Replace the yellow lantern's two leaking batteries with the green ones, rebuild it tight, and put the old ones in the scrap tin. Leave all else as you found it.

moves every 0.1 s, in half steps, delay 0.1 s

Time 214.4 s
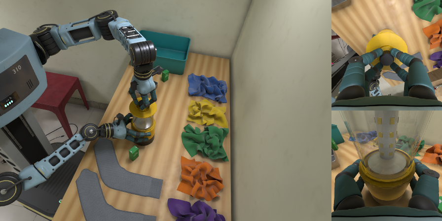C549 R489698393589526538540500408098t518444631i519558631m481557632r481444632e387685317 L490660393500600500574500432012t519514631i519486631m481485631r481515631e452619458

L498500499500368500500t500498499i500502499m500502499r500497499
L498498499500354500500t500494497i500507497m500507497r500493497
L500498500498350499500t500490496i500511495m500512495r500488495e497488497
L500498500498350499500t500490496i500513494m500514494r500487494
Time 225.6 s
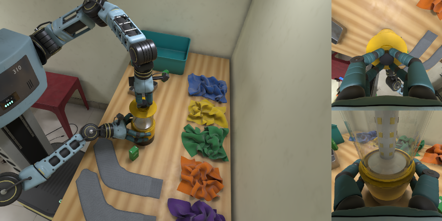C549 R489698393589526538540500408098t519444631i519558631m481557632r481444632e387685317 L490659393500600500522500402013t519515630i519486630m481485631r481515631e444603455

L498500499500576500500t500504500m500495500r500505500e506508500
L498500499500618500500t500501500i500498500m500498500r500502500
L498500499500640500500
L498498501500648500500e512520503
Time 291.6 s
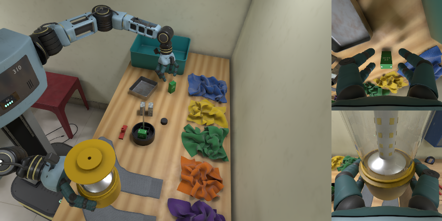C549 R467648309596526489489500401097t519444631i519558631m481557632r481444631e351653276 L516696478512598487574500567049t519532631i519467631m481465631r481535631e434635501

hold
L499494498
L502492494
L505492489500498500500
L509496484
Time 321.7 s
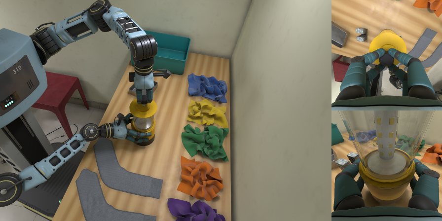C549 R489698393588527539540500408097t519444631i519558631m481557632r481444632e388684316 L490656394501600500515500401005t519510630i519489630m481489630r481510631e448609457

hold
hold
hold
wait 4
L498500499
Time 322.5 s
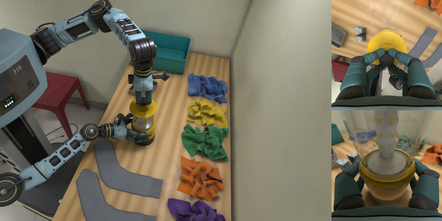C549 R489698393588527539540500408097t519444631i519558631m481557632r481444632e388684316 L490657393500600500515500401005t519511630i519489630m481489630r481510630e448610457

L500500500
L500502500
L500504500
L498506499
L498506499
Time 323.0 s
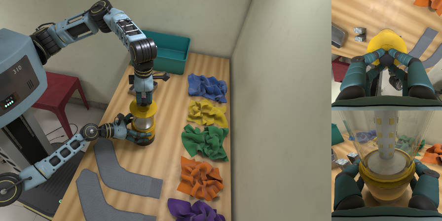C549 R489698393588527539540500408097t519444631i519558631m481557632r481444632e388684316 L490658393500600500515500401005t519511630i519489630m481489630r481510630e448610457

L498506499
L498506499
L498508499
hold
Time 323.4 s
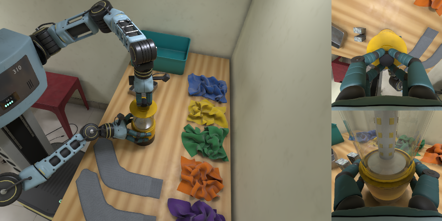C549 R489698393588527539540500408097t519444631i519558631m481557632r481444632e388684316 L490659393500600500515500401005t519511630i519489630m481489630r481509630e448611457

hold
hold
Li501511496m501510496r501489495
Li501511496m501510496r501489495
L498498499500508500500i501511496m501510496r501489495
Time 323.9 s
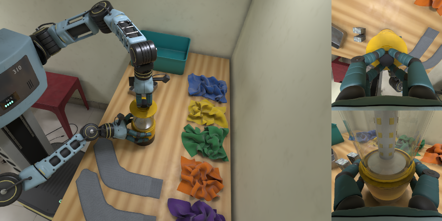C549 R489698393588527539540500408097t519444631i519558631m481557632r481444632e388684316 L490660393500600500515500401005t519511630i519489630m481489630r481509630e448611457

L498498501500548500500i501511495m501510496r501489495e501500498
L498498501499596502500i501511495m501510496r501489495
L498498501500630500500i501511495m501510496r501489495
L498498499500646500500i501511495m501509496r501488494e506514500
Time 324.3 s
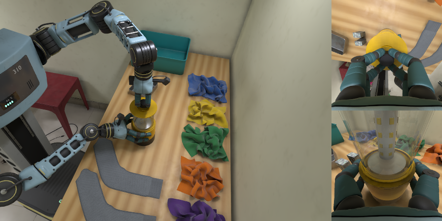C549 R489698393588527538540500408097t519444631i519558631m481557632r481444632e388684316 L490660393500600500482500402005t519511630i519489630m481490630r481510630e449612457

L498498499498650499500i501511495m501509496r501488494
L498498499500652500500i501511495m501509496r501488494
L498498501500652500500i501511495m501509496r501489495e504514499
L498498499500652500500t499494498i501511495m501509496r501489495
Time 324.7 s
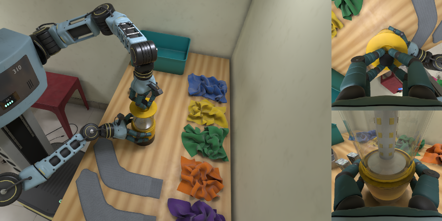C549 R489698393588527538540500408097t519444631i519558631m481557632r481444632e388684316 L490660393500600500414500450005t519511630i519489630m481490630r481510630e450614458

L498498499500652500500i501511495m501509496r501488495
L498498499500652500500i501511495m501509496r501488495e505512497
L498500499500652500500i501511495m501509496r501489494
L496500499500652500500i501511495m501509496r501488494
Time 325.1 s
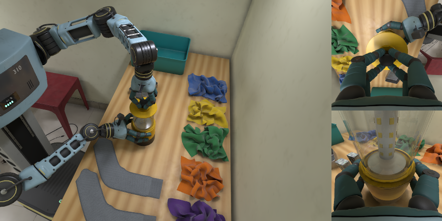C549 R489698393588527538540500408097t519444631i519558631m481557632r481444632e388684316 L490660393500600500406500535005t519511630i519489630m481490630r481510630e451616458

L496498499500654500500i501511495m501509496r501488494e502512499
L498498501500652500500i501511495m501509496r501489495
L498498499500652500500i501511495m501509496r501489495
L498498499500652500500i501511495m501509496r501489495e503512497
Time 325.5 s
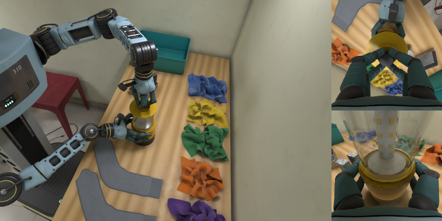C549 R489698393588527538540500408097t519444631i519558631m481557632r481444632e388684316 L490660393499600499467500594005t519511630i519489630m481489630r481510630e451619458

L496500499501652498500i501511495m501510496r501489495
L496498501501652498500i501511495m501510496r501489495e502508499
L496498499501652498500i501511495m502510496r501489495
L498500499500652500500i502511495m502510496r502489495e501506496
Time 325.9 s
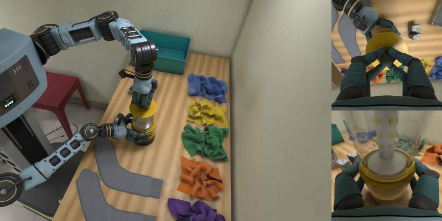C549 R489698393588527538540500408097t519444631i519558631m481557632r481444632e388684316 L490660393500600499552501585005t519510630i519489630m481489630r481510630e452620458

L498500499500652500500i502511495m502510496r502489495
L498498501500652500500i502511495m502509496r502489495
L498498501501652498500i502511495m502510496r502489495e502510499
L498498501501652498500i502511495m502510496r502489495
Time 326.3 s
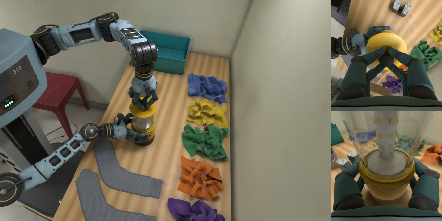C549 R489698393588527538540500408097t519444631i519558631m481557632r481444632e388684316 L490660393499600500599501514005t519511630i519489630m481489630r481510630e452622458

L496500501501652498500i502511495m502510496r502489495e503508497
L496500501500644500500i502511495m502510496r502489495
L498498501500604500500i502511495m502509496r502489495
Li502511495m502509496r502489495
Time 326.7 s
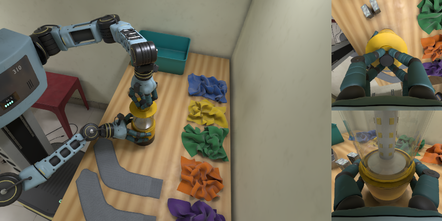C549 R489698393588527538540500408097t519444631i519558631m481557632r481444632e388684316 L490660393499600500576500435005t519511630i519489630m481490630r481510630e453623457

L498498499500522500500i502511495m502509496r502489495
Li502511495m502509496r502489495
Li502511495m502509496r502489495
Li502511495m502509496r502489495
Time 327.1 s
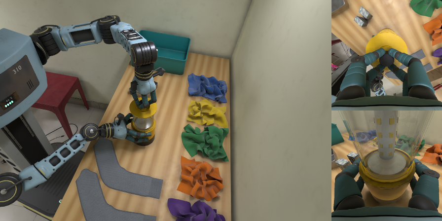C549 R489698393588527538540500408097t519444631i519558631m481557632r481444632e388684316 L490660393499600500564500423005t519511630i519489630m481489630r481510630e453623457

Li502511495m502509496r502489495
L498498501t500497499i501506498m501505499r501494498
L498496501t500499500i500501500m500501500r500501500
L498494501498498499500t500502500i500498500m500498500r500502500
L498496501498496499500t500504500i500496500m500496500r500504500
L498496499500468500500t500507500i500493500m500492500r500507500e496492501
L498496499500422500500t499508500i500492500m500491500r500508500
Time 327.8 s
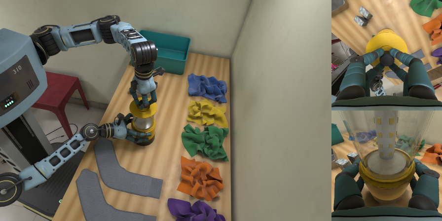C549 R489698393588527538540500408097t519444631i519558631m481557632r481444632e388684316 L490660393499600499568500427014t519515630i519485631m481485630r481515631e453623458

L498496499500382500500r500508500
L498498499500358500500i500497500m500497500r500504500e499492498
L498500499500350500500t500500501r500501500
L498500499500348500500
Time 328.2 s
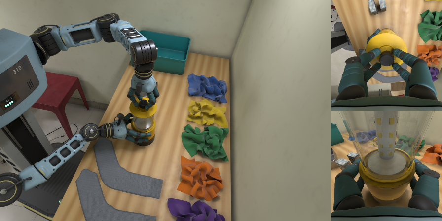C549 R489698393588527539540500408097t519444631i519558631m481557632r481444632e388684316 L490659393500600499600500492025t518521631i519480631m481479630r481521631e452622458

L498500499500346500500e496488499
L496498499499346502500
L496498499499346502500m500500501
L496498499499348502500
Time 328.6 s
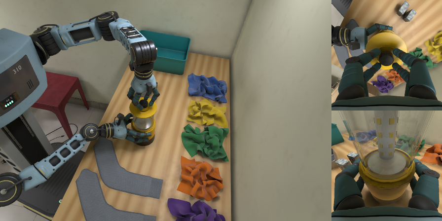C549 R489698393588527539540500408097t519444631i519558631m481557632r481444632e388684316 L490660393500600499569501572024t518520631i519480631m481479631r481521631e452620458

L498498499500348500500e497490495
L498498499500348500500
L498498499500346500500
L498500499499346502500e497488497
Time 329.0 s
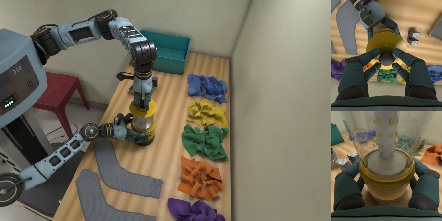C549 R489698393588527539540500408097t519444631i519558631m481557632r481444632e388684316 L490659393500600500488500599024t518520631i519480631m481479631r481521631e451619458

L498500499499346502500
L498498499500348500500
L496498499500348500500e497490497
L498498499500348500500
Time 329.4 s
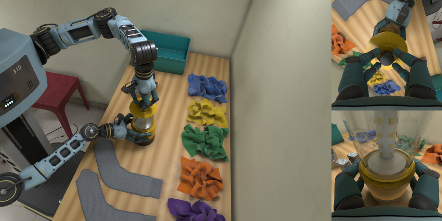C549 R489698393588527539540500408097t519444631i519558631m481557632r481444632e388684316 L490659393500600500415500553024t518520631i519480631m481479631r481521631e451617458

L498500499500346500500e495486496
L498498499500346500500
L498500499500346500500
L496498501500346500500e494486498
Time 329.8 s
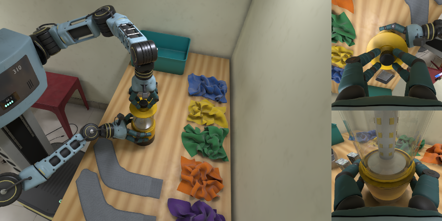C549 R489698393588527539540500408097t519444631i519558631m481557632r481444632e388684316 L490660393499600500405499467024t518520631i519480631m481479631r481521631e450615458

L496498501500348500500
L496498499500348500500
L498498499500348500500e493484494
L498500499500346500500
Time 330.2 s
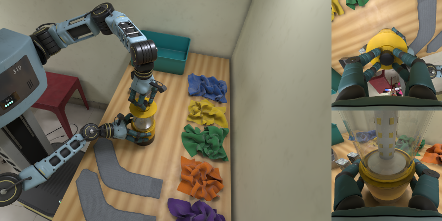C549 R489698393588527539540500408097t519444631i519558631m481557632r481444632e388684316 L490660393499600500465499406024t518520631i519480631m481479631r481521631e449612458

L498498499500372500500
L498498499500420500500
hold
hold
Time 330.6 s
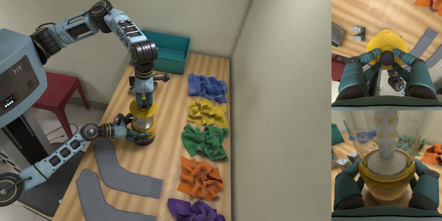C549 R489698393588527539540500408097t519444631i519558631m481557632r481444632e388684316 L490660393499600499521499402024t518520631i519480631m481479631r481521631e448611457

hold
hold
Lt500494500i500504501m500506500r500496501
L497500497501502498500r500496501
L497500497501506498500t500494500i500504500m500506500r500495500
